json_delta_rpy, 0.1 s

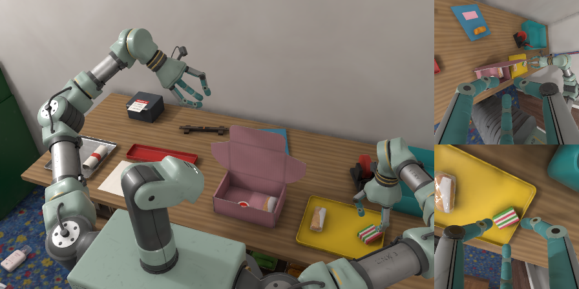R 533 -384 88, -1 0 -100, -16 -99 0, 57, tips 0 -36 146, 32 18 146, -32 18 147. L 584 155 366, 18 -67 -72, 31 -65 69, 30, tips 0 23 147, 20 -12 147, -20 -11 146. Base. Camera -327 -280 1017, 71 31 -64, 36 -93 -5

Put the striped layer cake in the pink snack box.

{}
